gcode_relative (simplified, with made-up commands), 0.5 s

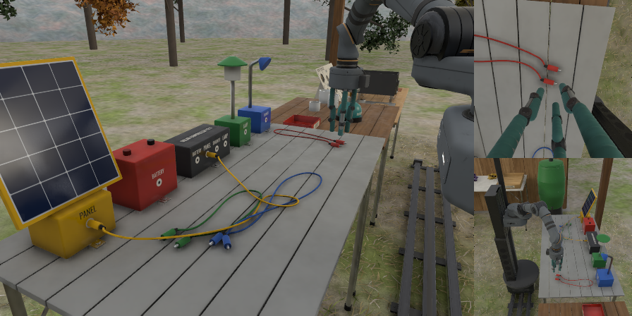R 402 -510 869, 0 1 -100, -71 -71 0, 40. Base. Camera 215 625 1195, 42 -83 -36, -89 -45 0

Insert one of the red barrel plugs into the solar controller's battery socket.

G91 G1 X24.4 Y-11.9 Z-33.1 A-0.3 B-0.2 C3.5 S29.5
